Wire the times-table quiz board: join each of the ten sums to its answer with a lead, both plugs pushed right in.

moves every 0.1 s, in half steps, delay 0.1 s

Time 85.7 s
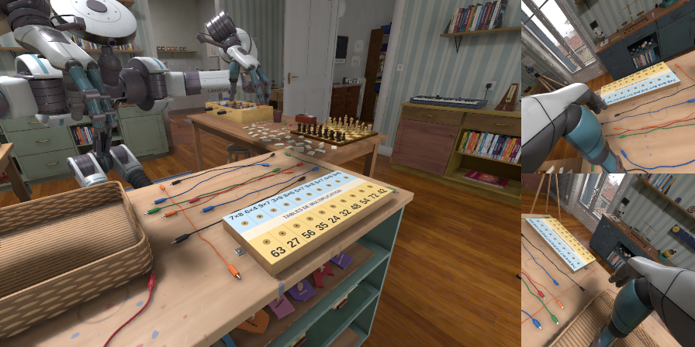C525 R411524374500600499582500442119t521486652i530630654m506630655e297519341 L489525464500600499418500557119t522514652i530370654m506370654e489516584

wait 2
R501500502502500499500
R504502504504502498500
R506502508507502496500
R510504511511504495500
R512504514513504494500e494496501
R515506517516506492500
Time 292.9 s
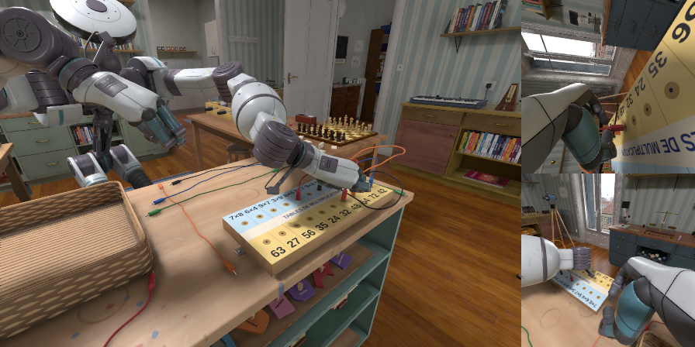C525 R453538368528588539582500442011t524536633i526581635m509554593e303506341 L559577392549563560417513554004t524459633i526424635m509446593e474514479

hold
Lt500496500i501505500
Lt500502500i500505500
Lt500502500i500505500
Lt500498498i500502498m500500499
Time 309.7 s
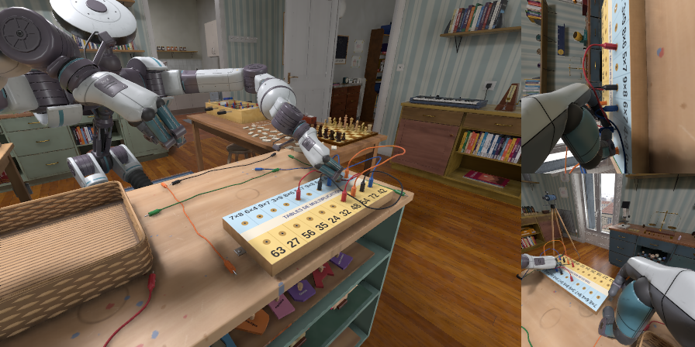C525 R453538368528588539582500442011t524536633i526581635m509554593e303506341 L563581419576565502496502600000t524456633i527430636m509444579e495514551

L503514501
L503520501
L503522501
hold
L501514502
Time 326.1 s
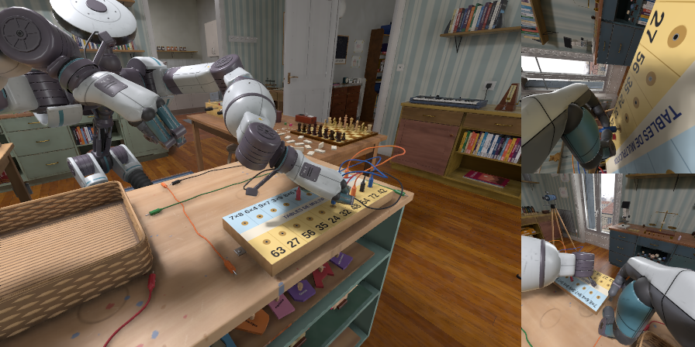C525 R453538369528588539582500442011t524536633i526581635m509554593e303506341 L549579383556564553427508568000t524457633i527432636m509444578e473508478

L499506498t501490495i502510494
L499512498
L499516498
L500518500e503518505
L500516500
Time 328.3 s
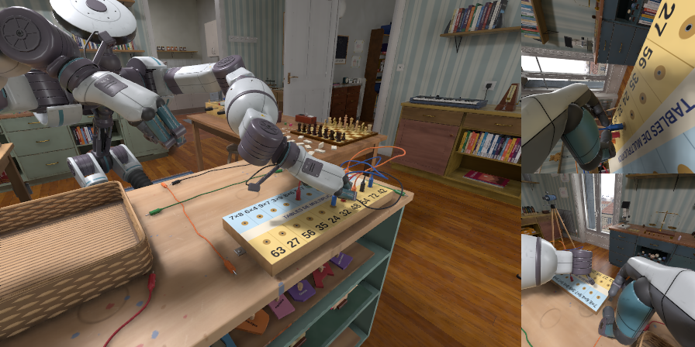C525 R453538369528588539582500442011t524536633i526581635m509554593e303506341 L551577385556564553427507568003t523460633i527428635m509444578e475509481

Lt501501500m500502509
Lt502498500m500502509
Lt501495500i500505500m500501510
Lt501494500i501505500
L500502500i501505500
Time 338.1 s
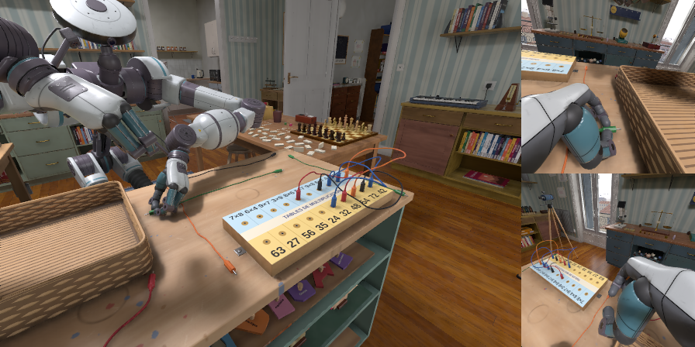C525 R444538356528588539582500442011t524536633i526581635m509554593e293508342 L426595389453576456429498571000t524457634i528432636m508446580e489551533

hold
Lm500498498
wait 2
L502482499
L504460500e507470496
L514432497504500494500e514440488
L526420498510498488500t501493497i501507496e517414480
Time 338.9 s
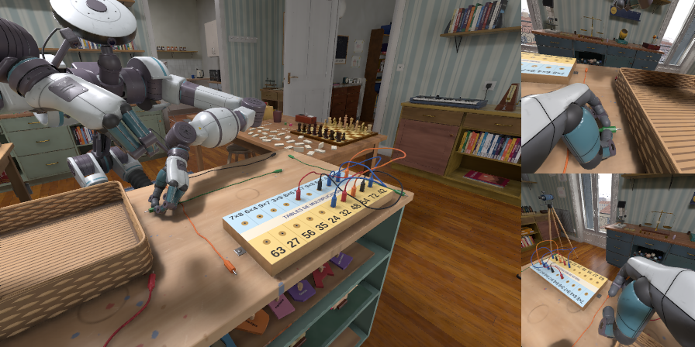C525 R444538356528588539582500442011t524536633i526581635m509554593e293508342 L427590389453576456429498571000t524457634i528432636m508444578e491546532

L547410495519496479500t501494497
L566412494526496471500t501495498i500505497
L583420492532496466500t501494497i500506497e505372460
L593432490533494468500t501492496i501507496e497380457
L602444490533494468500i501508496e491396460
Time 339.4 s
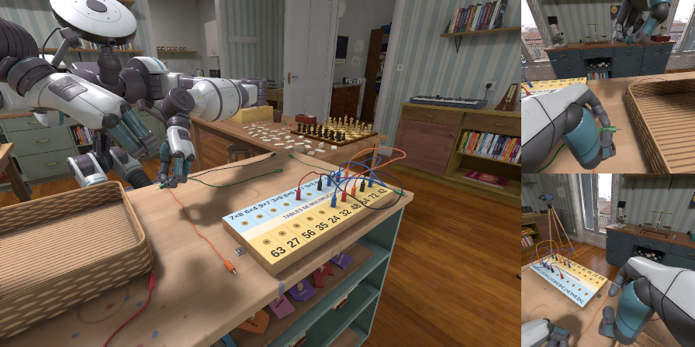C525 R444538356528588539582500442011t524536633i526581635m509554593e293508342 L443570388472591470427500568000t524457634i527432636m508444578e493517524

L604452489533494468500t502491496i502509495e488408461
L607458487533494468500t502490495i502510494
L608462484533494468500
L610470483533494468500e477442444
L611474481532492466500t501490495e474440439
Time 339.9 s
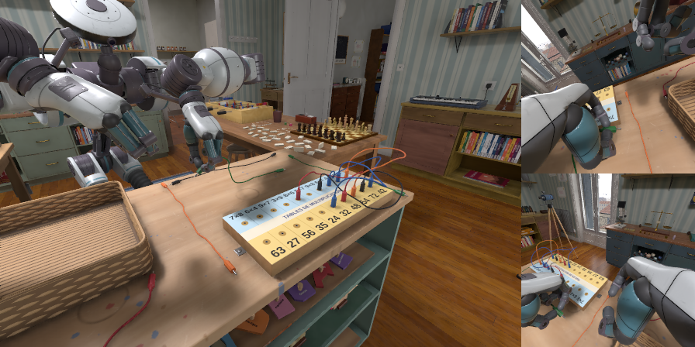C525 R444538356528588539582500442011t524536633i526581635m509554593e293508342 L470559386498600497424501564000t524457634i528432636m508444578e489499514

L612480478533492468500e470452435
L612484478533492468500e468464431
L615490479533492468500e466476427
L616496483533494468500e464478428
L617498484534494470500
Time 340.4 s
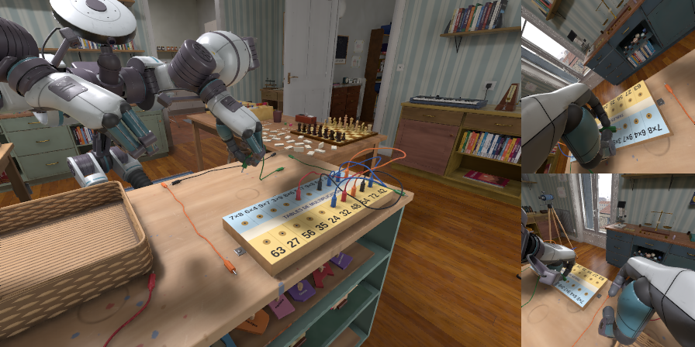C525 R444538356528588539582500442011t524536633i526581635m509554593e293508342 L499554383523594526420503560000t524457633i528432636m508444578e481490497

L615498485533492468500
L616510487535492467500
L615518485536492469500e455528413
L610536483533494472500e450544409
L595556480528496475500
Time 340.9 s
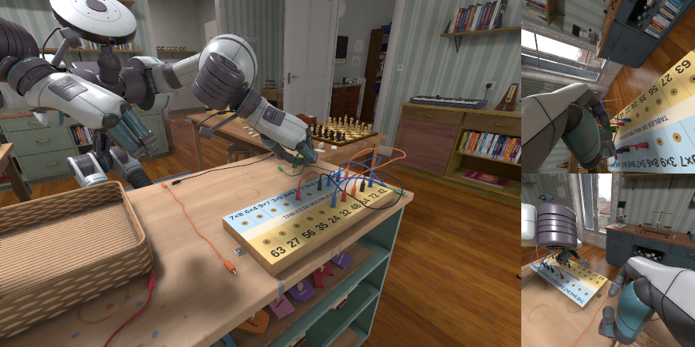C525 R444538356528588539582500442011t524536633i526581635m509554593e293507342 L529554381540574554417505555000t524457633i528432636m508444578e470495477

L563584478516498483500e464590433
L532600480e484608459
L513596485e497602486
L506574490e500584496
L503544496e501552497
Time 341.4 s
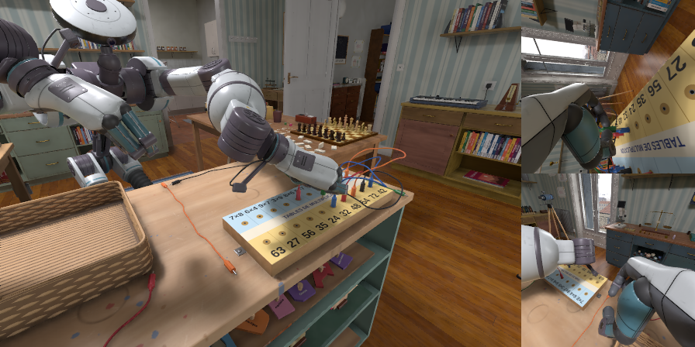C525 R444538356528588539582500442011t524536633i526581635m509554593e293508342 L541573377545565562416507554000t524457633i528432636m508444578e465517467

Lt501491496i501509495
L500502500501502497500t501492496i501508496
Lt501495498i501505498
hold
hold
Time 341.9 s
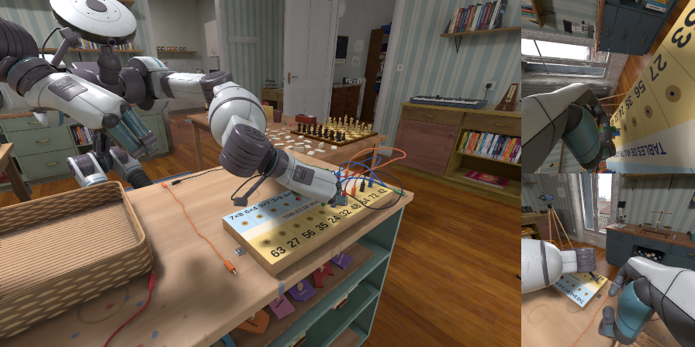C525 R444538356528588539582500442011t524536633i526581635m509554593e293508342 L541577377546564562417508555000t524457634i528432636m508444578e465520467

hold
hold
L499504498
L498508496e497514499
L496512497499500498500e501520502
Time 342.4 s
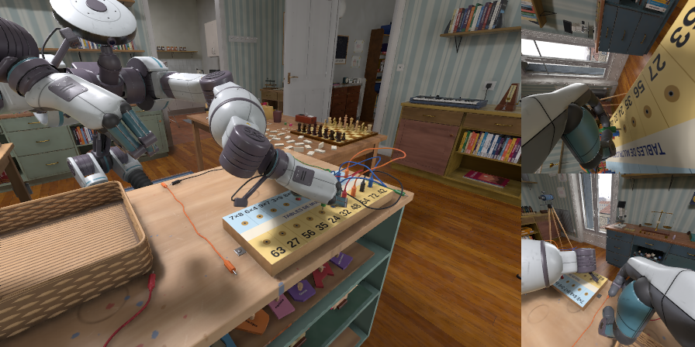C525 R444538356528588539582500442011t524536633i526581635m509554593e293508342 L541578377546564562417508555000t524457634i528432636m508444578e464521466

L497512499e503520505
L498510501e502518504
L498510501e500516500
Le500510500
Lt501494497i500506496
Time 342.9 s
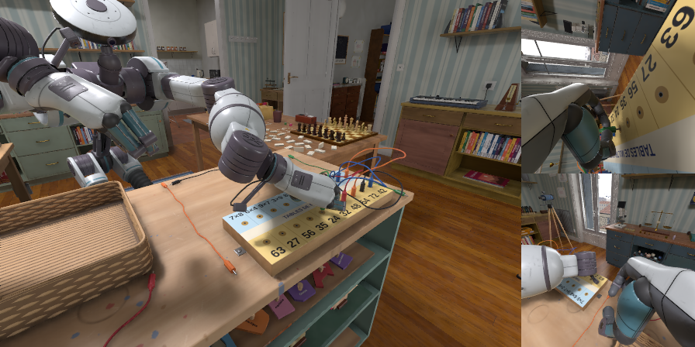C525 R444538356528588539582500442011t524536633i526581635m509554593e293508342 L540580377547564562416508554000t524457634i528432636m508444578e465525467

Lt501493497i501507496
Lt501492496
Lt502491496i502509495
Lt502490496
L499502498t502490495i502510494
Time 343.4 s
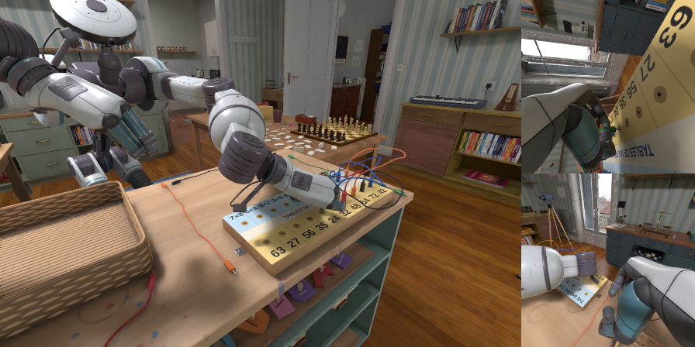C525 R444538356528588539582500442011t524536633i526581635m509554593e293508342 L540580377547564562417508554000t524457633i528432636m508444578e465525467

L499504498
L499510498
L499514498e498520505
L497518499e499526503
L498516501e500520504
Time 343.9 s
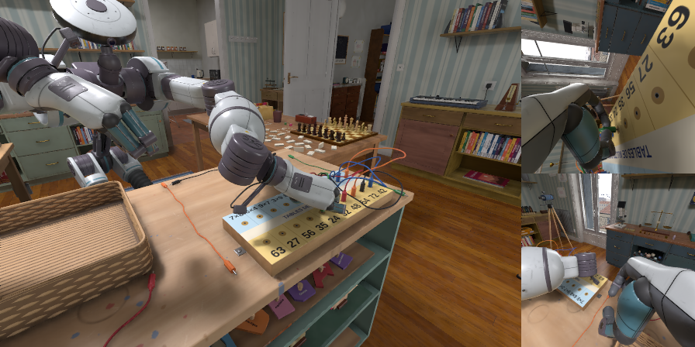C525 R444538356528588539582500442011t524536633i526581635m509554593e293508342 L540581377547564561417509554000t523457633i529431636m508444578e465528467

hold
hold
L500506500t502493497i500508496
L500502500t501498499i500503499
L502494504t500501500i500499500
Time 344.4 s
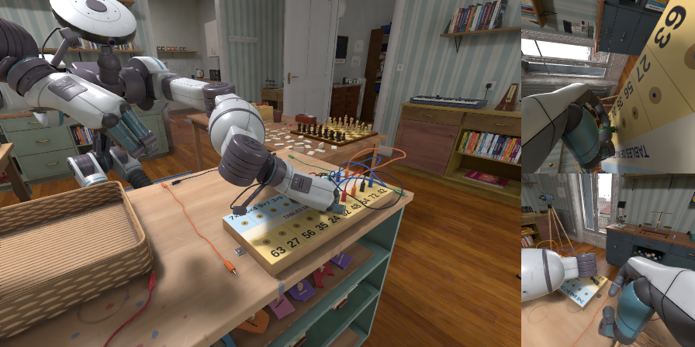C525 R444538356528588539582500442011t524536633i526581635m509554593e293508342 L540582377547564561417509554000t523457633i528431636m508444578e465528467

L503486505
L504480509t500501500
L504478509t499501500i500499500
L504484507t500503500i500497500
Lt500505500i500495500
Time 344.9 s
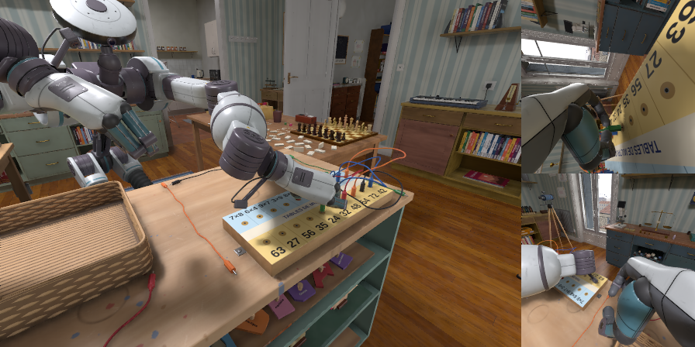C525 R444538356528588539582500442011t524536633i526581635m509554593e293508342 L541578378547564562417509554002t523459633i529429636m508444578e467526469

Lt500503500i499494500m500501503
Lt501500500m500501507
Lt501498500i498498499
Lt501495500i499506499m500501512
Lt501494500i500506500
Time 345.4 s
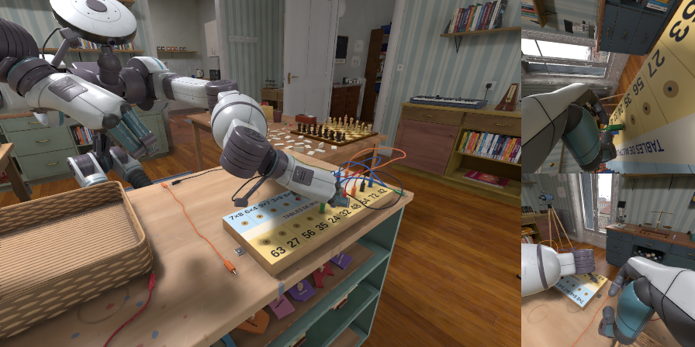C525 R444538356528588539582500442011t524536633i526581635m509554593e293508342 L541578378547564562417508554004t524460633i527424635m508445586e467526469

Li500505500
Lt500496500i500505500
Lt500502500i500505500
Lt500501500i500501500
Lt501496497i501504497m500500498
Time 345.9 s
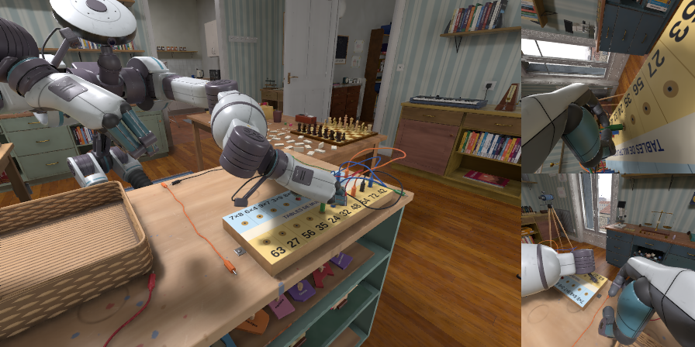C525 R444538356528588539582500442011t524536633i526581635m509554593e293508342 L541578378547564562417508554000t524457634i527431636m509446593e467526469

Lt502489494i502508494m500501496
Lt502485493i503512493
Li503513493m500500496
Lm500500496
L499504498t502486493m500500496
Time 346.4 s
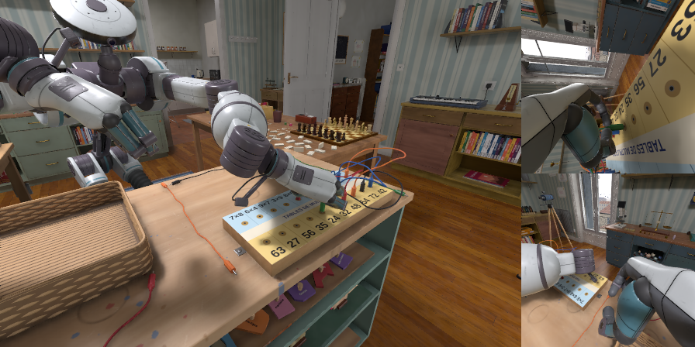C525 R444538356528588539582500442011t524536633i526581635m509554593e293508342 L542577378547564561416509554000t524455633i537432636m509446587e467526469

L497508499t502485492m500500496
L496508502i492512493m500500496
L496512504
L497516504i493513492m500500496
L499520503501500502500
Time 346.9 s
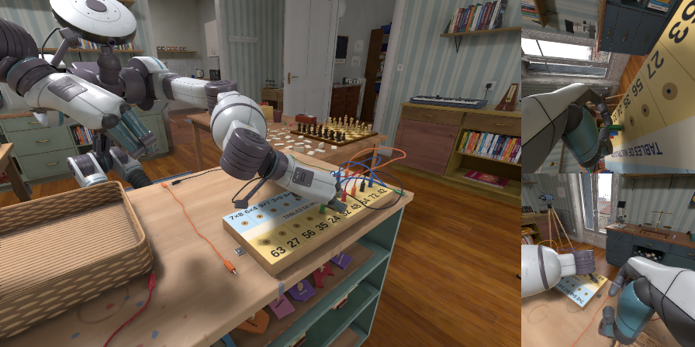C525 R444538356528588539582500442011t524536633i526581635m509554593e293508342 L541579378547564561417509554000t520452632i531431636m509446582e466527469

L501524502i499515492m500499498
L502524504
L502522504m500498499
hold
hold
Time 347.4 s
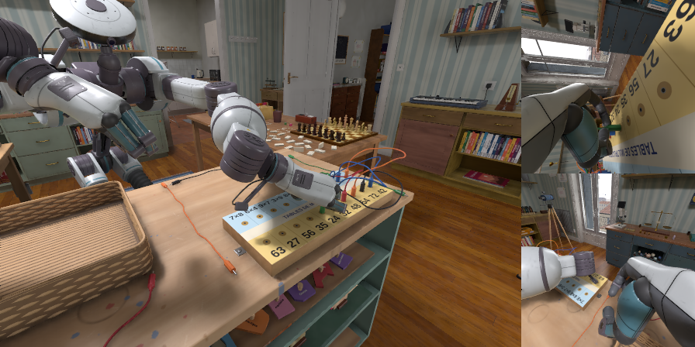C525 R444538356528588539582500442011t524536633i526581635m509554593e293508342 L541580378547564561417510554000t520453632i531431635m509444579e466528469

L501514502t506489496i499513493m500500501
L501510502t505498498i498505496m500501506
L501506502t503507501i497494499m500502510
L501502502t502511501i496488500m500500508
Lt503511502i496487501m500499508
L499496498t504508502i498492501m500500506
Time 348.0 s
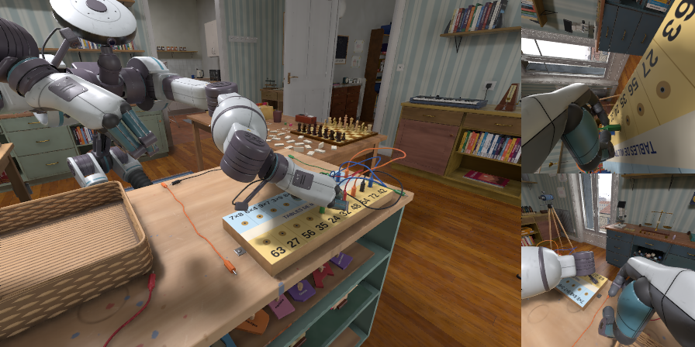C525 R444538356528588539582500442011t524536633i526581635m509554593e293508342 L541580378546564561416509554008t522462633i526421635m509445589e466528469

L493482490t502502501
L488464484i500501500
L487438482i500501500e492482488
R501500502 L490416489498500501500
R512504516500496500500 L492394511492502506500
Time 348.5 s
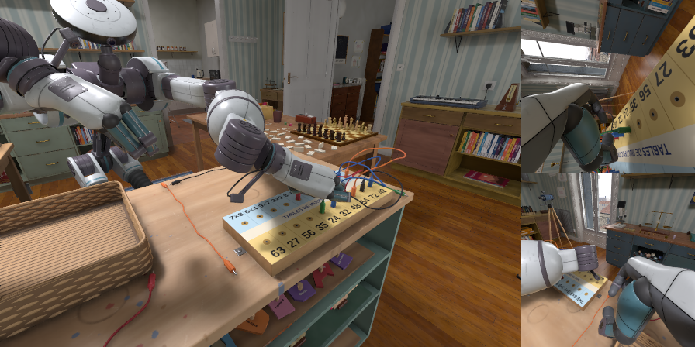C525 R444538356528588540582500442011t524536633i526581635m509554593e293508342 L539569375546564561416508554011t524464634i526419635m509446593e465524467

R526506530500490500500 L493384539484502512500
R537510544502486499500 L492402573472502520500
R543510550502484499500 L488436593467504528500
R551516557504480498500e555498495 L485458610463504529500e583534658
R566518574504474498500e575498494 L482464625461504533500e571556670
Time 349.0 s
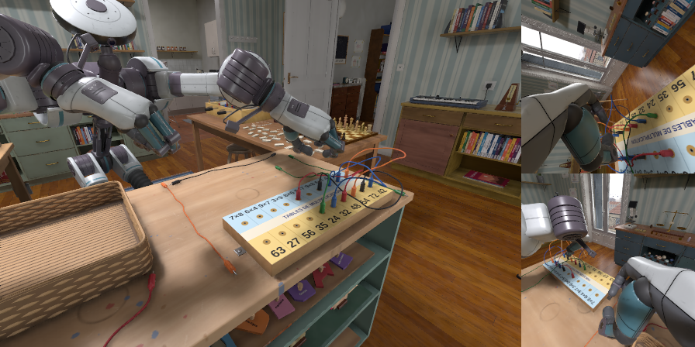C525 R453540367523587544588500453011t524536633i526581635m509554593e303508341 L535549391536583543417507556011t524464634i526419635m509446593e484518496

R578524591506470499500e597500497 L482468639456502537500
R587526604506466499500e609510499 L481474650452502539500
R591524607505466497500e616516505 L478480654453502541500
R592526609506464499500e629524512 L474486656453504541500
R592524609506464499500e628526519 L474486651453504541500
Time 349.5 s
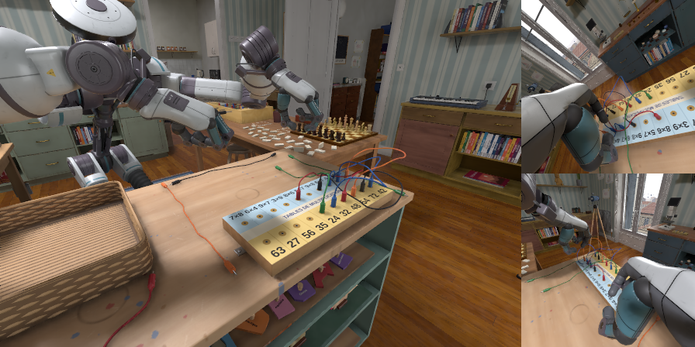C525 R473546392510585552598501480011t524536633i526581635m509554593e331510341 L528543425509600505418505557011t524464634i526419635m509446593e494533544

R591526607508464498500e630530527 L474488651452502542500
R591526607506466499500e634534536 L474490647453502541500
R591528607507466501500e637538546 L478492631461502537500
R590530609507464501500e638540557 L482494607467502532500e451528636
R589534608507464501500e634544568 L485494579474502524500e457524597
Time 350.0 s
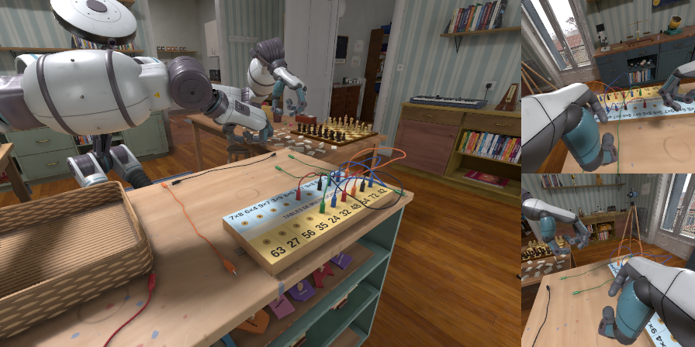C525 R495553419492581558599502511011t524536633i526581635m509554593e365519351 L522539457480593469418501557011t524464634i526419635m509446593e485543587

R585546608507464501500e633548579 L487500555482502518500e467520568
R582554607507466501500e627552589 L495500529490500512500
R576564603505466502500e620554599
R565578595505466502500e610554604
R551590584505468502500
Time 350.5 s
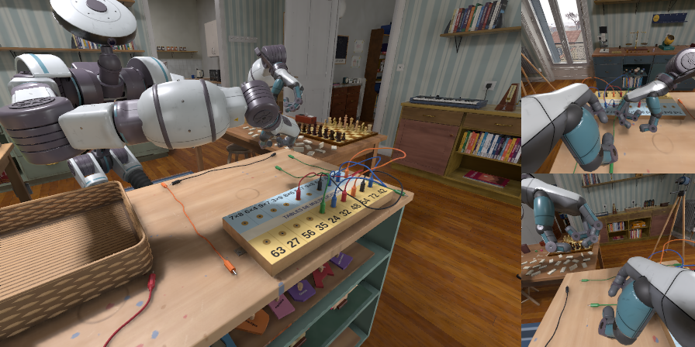C525 R514567445472578556591502541011t524536633i526581635m509554593e397532374 L520539463472588461418500557011t524464634i526419635m509446593e480545596

R531592563503474501500
R514582542502482499500
R504566521500492500500
R499550512e504522512
R498526505
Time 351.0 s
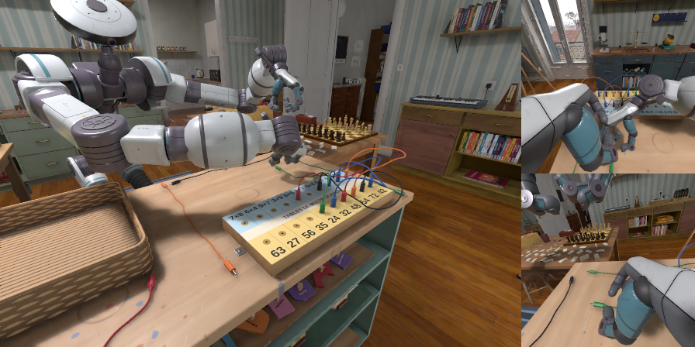C525 R518586455464576554584502554011t524536633i526581635m509554593e407543388 L520539463472588461418499558011t524464634i526419635m509446593e480545596

hold
hold
hold
R500508522
R501518542
R497526548
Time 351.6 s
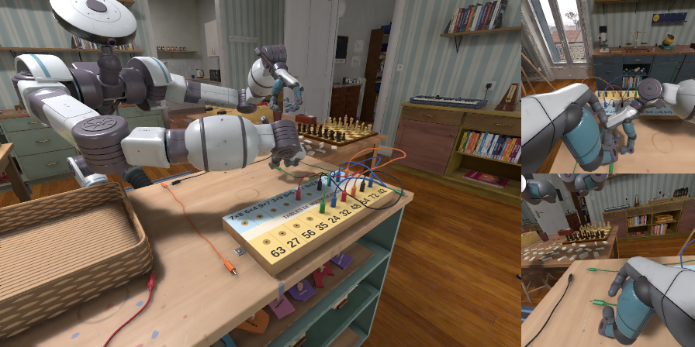C525 R518587457464576554584502553011t524536633i526581635m509554593e407544389 L520539463472588461418499557011t524464634i526419635m509446593e480545596

R495526536499502498500
R493524521
R495522512
R496512504
R499506503
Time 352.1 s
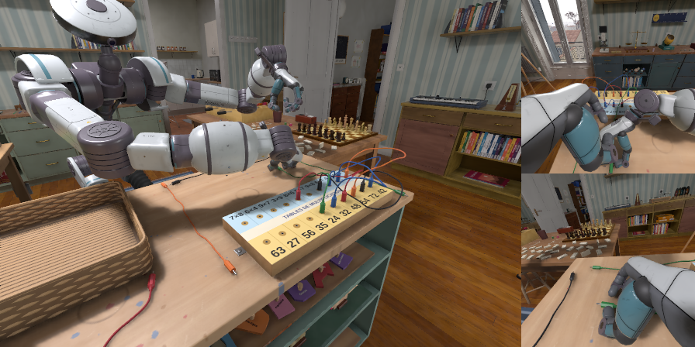C525 R517594464465577553585502553011t524536633i526581635m509554593e407548390 L520539463472588461418499558011t524464634i526419635m509446593e480545596

hold
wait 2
R500502500
R500504500
R500508500
R500508500e501498502
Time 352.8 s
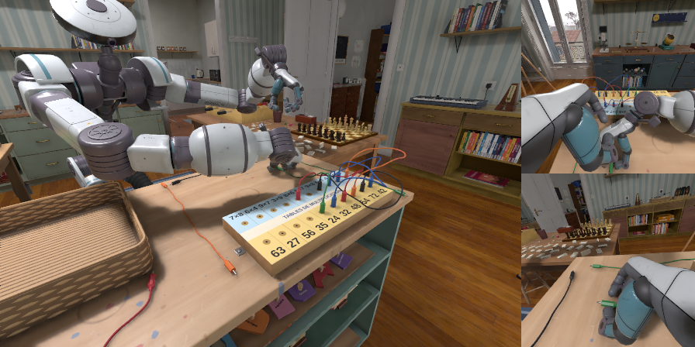C525 R517594464465577554585502553011t524536633i526581635m509554593e406548390 L520539463472588461418499557011t524464634i526419635m509446593e480545596

R500510500e501498502
R500500500e500502500
hold
hold
hold
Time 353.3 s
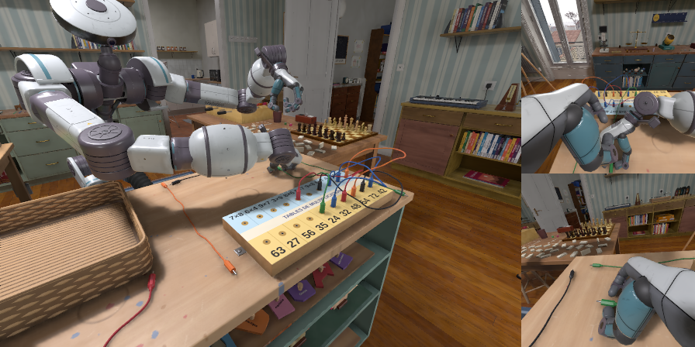C525 R517595464465577554585502553011t524536633i526581635m509554593e407548390 L520539463472588461418499557011t524464634i526419635m509446593e480546596

hold
hold
hold
Ri500499500
Rt500503500i501495500
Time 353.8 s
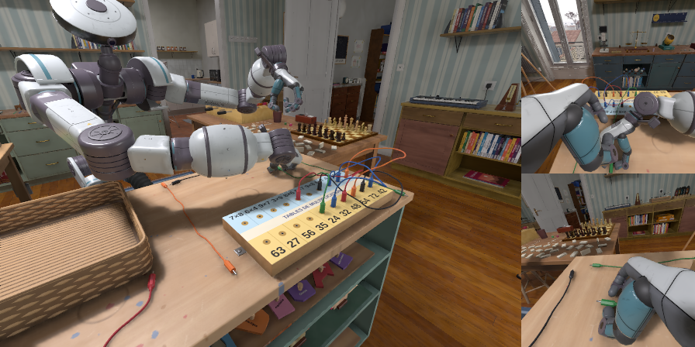C525 R517595464465577554585502553011t524536633i526581635m509554593e406548390 L520539463472588461418499557011t524464634i526419635m509446593e480545596

Rt500504500
Ri501495500
Ri500495500
Rt500502500i500495500
Rt499503500i500495500
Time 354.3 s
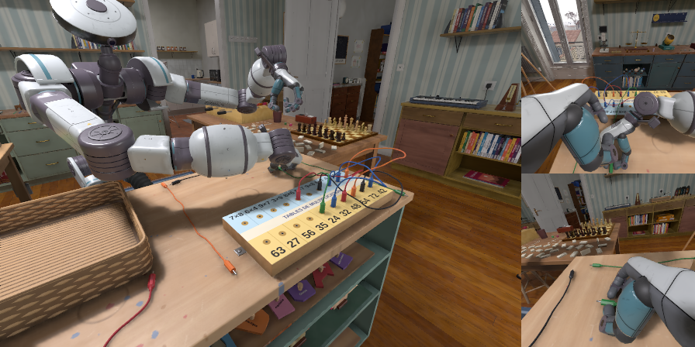C525 R517595464465577553585502553004t524540633i527574635m509554593e406548390 L520539463472588461418499557011t524464634i526419635m509446593e480545596

Rt500503500i501495500
Rt500504500i501495500
Rt500501499i500499499
Rt501506497i501495497m500500497
Rt501510495i502491495m500499496
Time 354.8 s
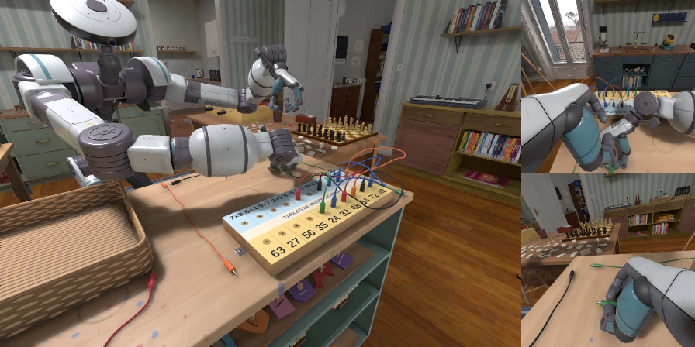C525 R517595464465577553585502553000t524542634i527570636m509554593e407548390 L520539463472588461418499557011t524464634i526419635m509446593e480545596

Rt500508497i501492497
Rt500505498i500495498m500500496
Rm500500496
Rm500500496
Rm500500496
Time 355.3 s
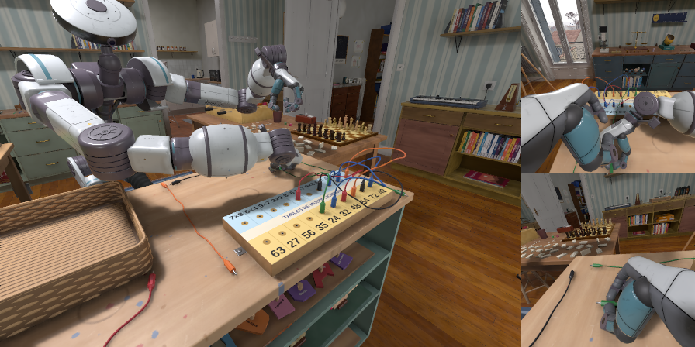C525 R517595465465577553585502553000t524543633i527569636m509554587e407548390 L520539463472588461418499557011t524464634i526419635m509446593e480545596

hold
R501492497m500500496 L505500506
R502476490 L513500518500498500500
R502454481499500498500m500500497 L523500533500496500500
R499436471496500496500 L529500546500496500500
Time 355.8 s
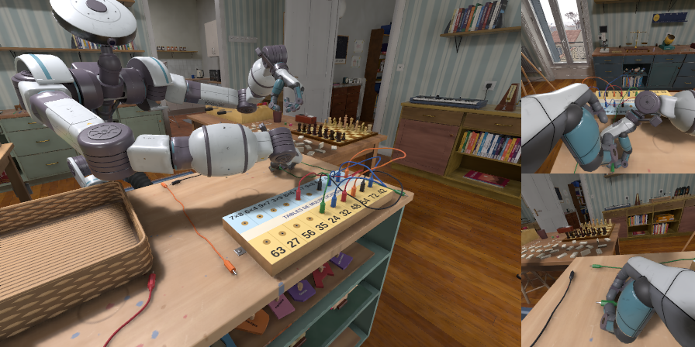C525 R517592463465577554585502553000t524543633i527569636m509554581e406546389 L522539466472588461418499557011t524464634i526419635m509446593e479545599

R494416461488500493500m500501498e483438461 L533500548500496500500
R489396447477502485500e475412445 L530498543500496500500
R486380440470504479500t501506498m500502499e464394437 L520498530
R481378436466504477500i501494497e456392439 L511498517
R482378433466504477500t501508497i502493496e456392448
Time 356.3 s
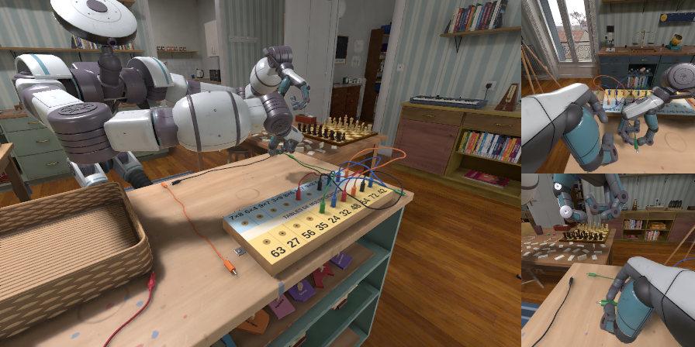C525 R515569451476588540586501551000t524543633i527569636m509555579e399525376 L528539476474588460416499554011t524464634i526419635m509446593e476543605

R481382431464504478500t501509496i502492495e456392457
R481386427464504478500i502491495e449398460 L499502498
R481388422464504478500t501510496i501490495e450404467
R482398413464506478500e446416469
R482406404463506478500e443422470
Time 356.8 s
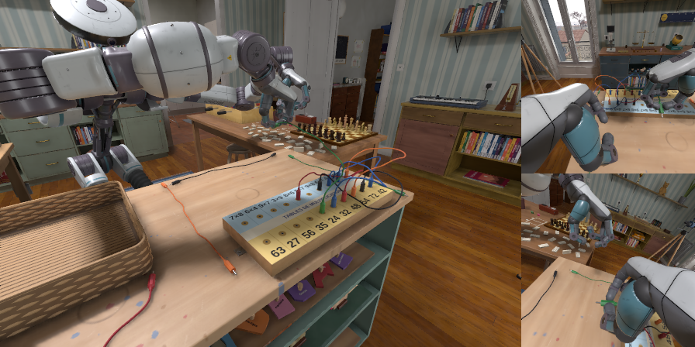C525 R511541431496599512588498548000t524543633i527569636m509556579e387501366 L528539476474588460416499554011t524464634i526419635m509446593e476543605

R482418397463506478500e442430473
R482430391463506480500e442446473
R483442384463506480500t501508496i502492495e442458473
R483458377463506480500m500500499e438472470
R483482375463506480500t500506497i501493496e435484468
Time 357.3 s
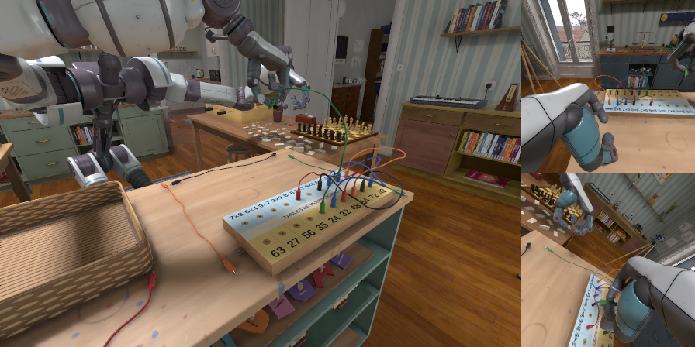C525 R508522403514597480590496544000t524543633i527569636m509556579e372488359 L529539476474588460416499554011t524464634i526419635m509446593e476543605

R481512376463508480500i501494497e434496466
R479552390461508479500t500505498i500495497
R479592417461508479500t501506497i501494496
R481624447462508481500t501507497i501493496
R482640473460508482500t501508496e480568477 Le500500500
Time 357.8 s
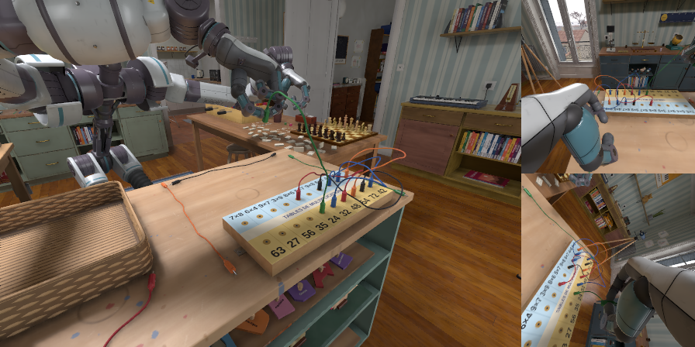C525 R503532375528582450592493540000t524543633i527569636m509556578e358494351 L528539476474588460416499554011t524464634i526419635m509446593e476543605

R485644487462506483500t501509496i502491495e492576484
R487640495473504486500t501510496i502490495e496582487
R488630495485502492500e497580490
R491614495e503570496
R496586497t501510495e502552499
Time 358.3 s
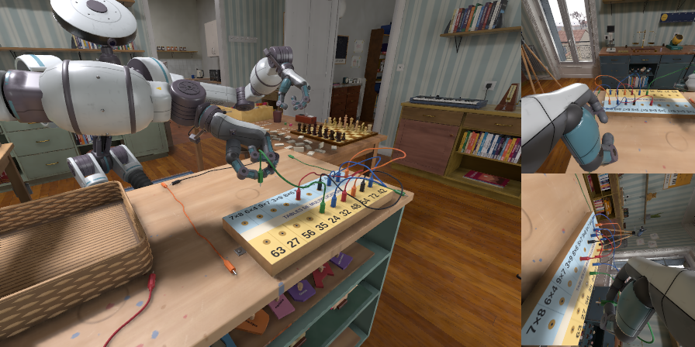C525 R500565371533565432592492538000t524543633i527569636m509556578e357513348 L529539476474588460416499554011t524464634i526419635m509446593e476543605

R497566499t501509496i502492495e505540502
R498546501t501506497i501494496e503528501
R500524500t500504498i500495497e503514501
Re503502501
hold
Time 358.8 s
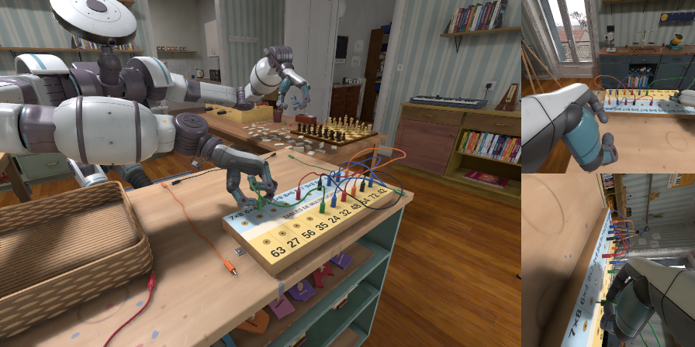C525 R499578371534565431592492538000t524543633i527569636m509556578e357519348 L529539476474588460416499554011t524464634i526419635m509446593e476543605

hold
hold
hold
hold
hold
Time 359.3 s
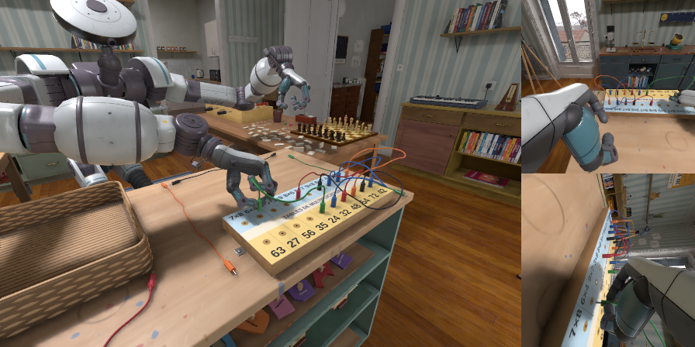C525 R499577371534565432592492538000t524543633i527569636m509556578e357519348 L529539476474588460416499554011t524464634i526419635m509446593e476543605

R499502503
R500506504
R500510504
R499510503
R499510503
